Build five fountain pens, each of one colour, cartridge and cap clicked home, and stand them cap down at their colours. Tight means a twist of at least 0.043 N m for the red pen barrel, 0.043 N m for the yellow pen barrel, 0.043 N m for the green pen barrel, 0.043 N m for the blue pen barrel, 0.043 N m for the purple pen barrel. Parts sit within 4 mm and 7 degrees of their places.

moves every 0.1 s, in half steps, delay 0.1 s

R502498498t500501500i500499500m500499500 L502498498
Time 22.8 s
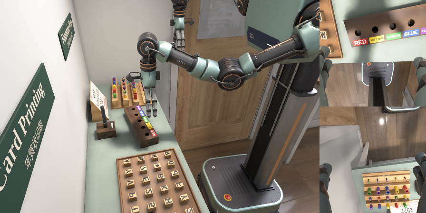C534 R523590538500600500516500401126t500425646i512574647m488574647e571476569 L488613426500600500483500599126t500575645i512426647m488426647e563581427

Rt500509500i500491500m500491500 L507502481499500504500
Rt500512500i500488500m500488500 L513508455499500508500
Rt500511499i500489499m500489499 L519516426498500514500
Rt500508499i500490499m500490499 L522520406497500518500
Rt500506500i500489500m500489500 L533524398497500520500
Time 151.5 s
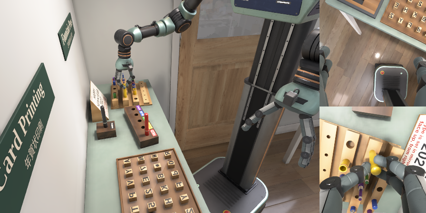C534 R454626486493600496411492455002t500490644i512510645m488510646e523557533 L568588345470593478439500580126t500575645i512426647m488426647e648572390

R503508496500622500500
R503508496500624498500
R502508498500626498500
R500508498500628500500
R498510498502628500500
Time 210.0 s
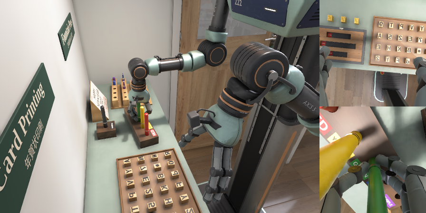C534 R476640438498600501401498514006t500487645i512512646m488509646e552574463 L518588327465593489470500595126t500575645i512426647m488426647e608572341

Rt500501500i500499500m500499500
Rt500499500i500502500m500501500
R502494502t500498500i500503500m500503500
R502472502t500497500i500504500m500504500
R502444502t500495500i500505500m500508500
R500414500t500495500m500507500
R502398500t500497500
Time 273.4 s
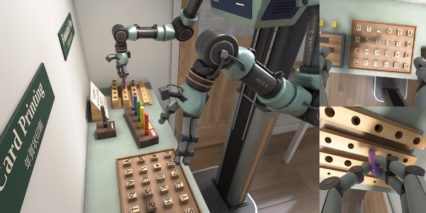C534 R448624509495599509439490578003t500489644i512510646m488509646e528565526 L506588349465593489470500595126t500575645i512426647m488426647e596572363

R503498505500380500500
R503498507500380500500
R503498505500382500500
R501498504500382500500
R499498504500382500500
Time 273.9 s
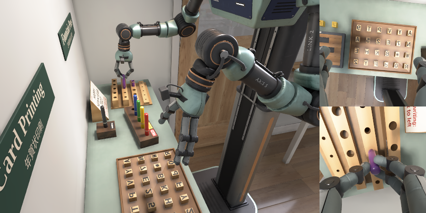C534 R449624510490600500402490482003t500489644i512510646m488509646e530562534 L506588349465593489470500595126t500575645i512426647m488426647e596572363

R499498504500384500500
R497498504500388500500
R497498504500388500500
R498498502500386500500
R498498500500386500500
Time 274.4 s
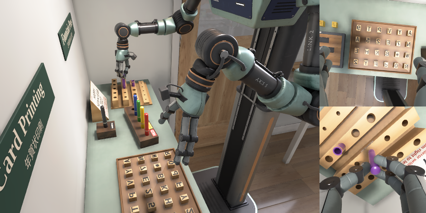C534 R448624511495600491466490407003t500489644i512510646m488508646e527559536 L506588349465593489470500595126t500575645i512426647m488426647e596572363

R496498497500384500500
R498498498500384500500
R498498498500384500500
R499500496500384500500
R499504496500402500500
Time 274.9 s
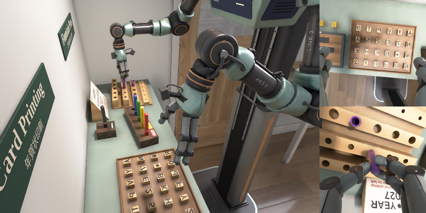C534 R447624511505599491561490422003t500489644i512510646m488508646e522560532 L506588349465593489470500595126t500575645i512426647m488426647e596572363

R500510498500446500500
R504512501500498500500
R506508503500556500500
R507506505502596500500
R507506507502616500500
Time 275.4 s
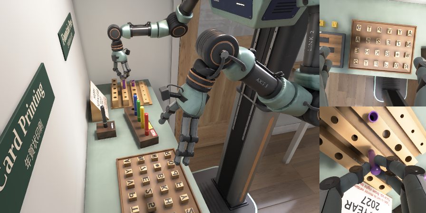C534 R447625510508599493581490443002t500489644i512510646m488509646e520561529 L506588349465593489470500595126t500575645i512426647m488426647e596572363

R507508505500616500500
R508506503500618500500
R510506501500618500500
R510508501500616500500
R510508501500616500500
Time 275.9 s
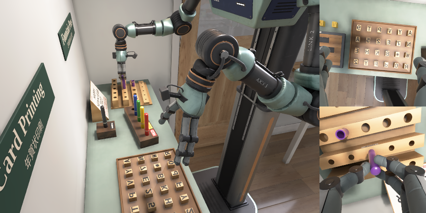C534 R448626511498600491495491401002t500489644i512510645m488508646e526560534 L506588349465593489470500595126t500575645i512426647m488426647e595572363

R508506499500618500500
R507508497500620500500
R507508497500618500500
R507508497500620500500
R505508497500622500500
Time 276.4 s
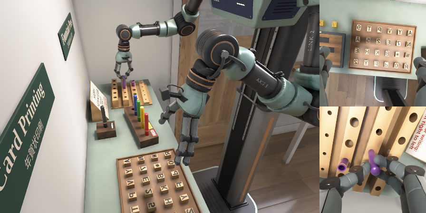C534 R449626510491600497413490452002t500489644i512510645m488508646e530562534 L506588349465593489470500595126t500575645i512426647m488426647e595572363

R503508496500622500500
R503508496500626498500
R503508496500626498500
R500508498500628500500
R498508498500628500500
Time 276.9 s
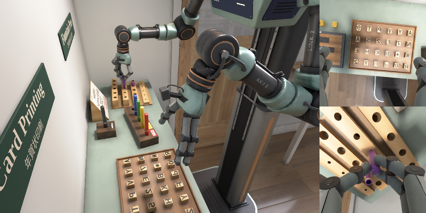C534 R449626509493600507416491553002t500489644i512510645m488508646e529565528 L506588349465593489470500595126t500575645i512426647m488426647e595572363

R498506500500626500500
R498508500500628500500
R498508502502630500500
R499508504502628500500
R499508504500626500500
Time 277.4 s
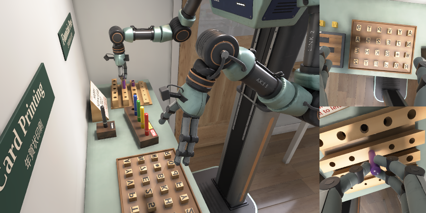C534 R447626509503599510512490599002t500489644i512510645m488508646e523565522 L506588349465593489470500595126t500575645i512426647m488426647e595572363

R499508506500630500500
R499508506500618500500
R501506504500574500500t500516492i500488495m500485493
hold
hold
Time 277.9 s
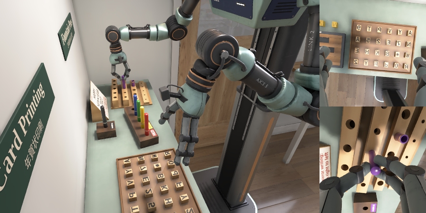C534 R447626509510599503588490546002t500489644i512510645m488508646e519564523 L506588349465593489470500595126t500575645i512426647m488426647e596572363

hold
R504498501
R504490501500494500500
R504488499500452500500
R505492497500408500500
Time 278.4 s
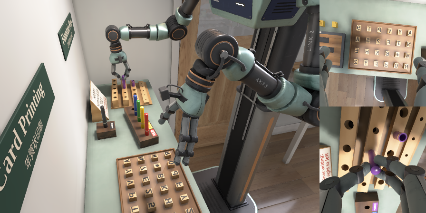C534 R447625509510599504587490549002t500489644i512510646m488508646e519564523 L506588349465593489470500595126t500575645i512426647m488426647e596572363

R507496497500384500500
R507496497500378500500
R509498497500374500500
R508498499500374500500
R506498501500376500500
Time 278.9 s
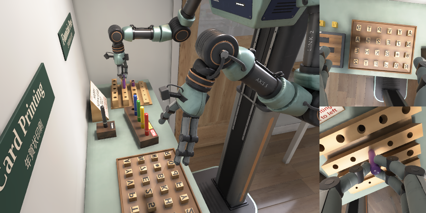C534 R448624508502599510501490599002t500489644i512510646m488508646e523565522 L506588349465593489470500595126t500575645i512426647m488426647e596572363

R506498503498378500500
R508500503498376500500
R505498505500374500500
R505498505500374500500
R503498505500378500500
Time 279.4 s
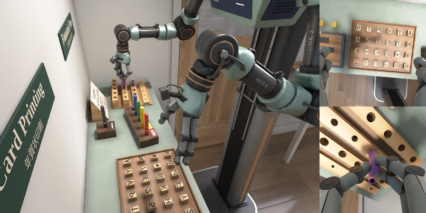C534 R449624509492599506412490546002t500489644i512510646m488508646e529565528 L506588349465593489470500595126t500575645i512426647m488426647e596572363

R503500505500380500500
R501502504500386500500
R501508504498424500500
R504514503498474498500
R504514501500538498500
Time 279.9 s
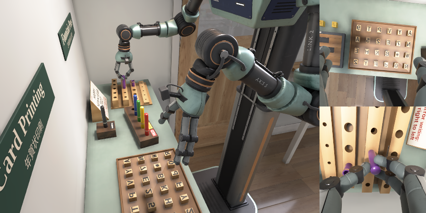C534 R449626510490600497408490462002t500490644i512510646m488508646e530562534 L506588349465593489470500595126t500575645i512426647m488426647e596572363

R506512499502588498500
R505512497502614498500
R503512496500622498500
R500512498500622498500
R500512498500624498500
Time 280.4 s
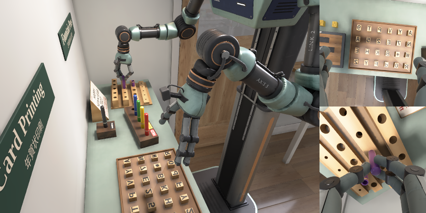C534 R449626509492600505409491541002t500490644i512510646m488508646e530564529 L506588349465593489470500595126t500575645i512426647m488426647e596572363

R500514498502622498500
R500516500502610498500
R500518500500604498500
R500518502500600498500
R499516504500602498500t500516492i500487494m500486494
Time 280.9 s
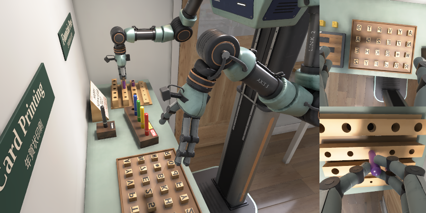C534 R448627509500600510484491598002t500490644i512510645m488509646e525566523 L506588348465593489470500595126t500575645i512426647m488426647e595572363

R499516504500600498500
R501516504500600498500
R501516504500602498500
R501516506500600498500
R503516507500598498500
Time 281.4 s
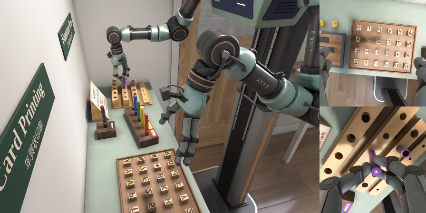C534 R447627509508600506565490576002t500490643i512509645m488509646e520565522 L506588349465593489470500595126t500575645i512426647m488426647e596572363

R503518507500574498500
hold
R506516503500512500500
hold
hold
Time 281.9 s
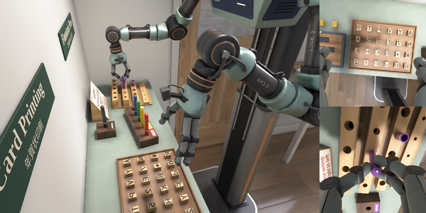C534 R447627509509600502589491544002t500490643i512510645m488509646e518563523 L506588348465593489470500595126t500575645i512426647m488426647e595572363

R506490501500484500500
R506464499502468500500
R502442498502460502500
R502434498500460502500
R506438499500458502500
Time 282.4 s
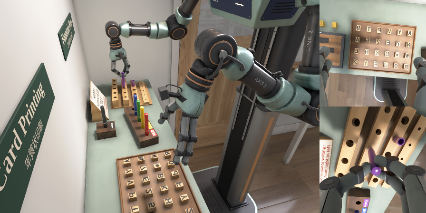C534 R447619509508600505578491562002t500490644i512510645m488509646e520563525 L505588349465593489470500595126t500575645i512426647m488426647e595572363

R510450503500456500500
R518462513500446500500
R526474528500432500500
R540488546500418500500
R548496558500408500500
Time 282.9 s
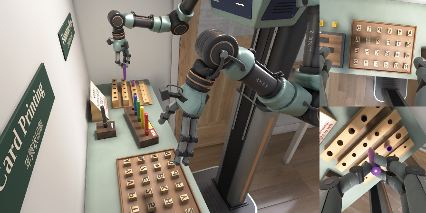C534 R450609513504600508538491592002t500490644i512510645m488509646e522560533 L506588349465593489470500595126t500575645i512426647m488426647e596572363

R547500553500418500500
R535498540500436500500
R519498519500464500500
hold
hold
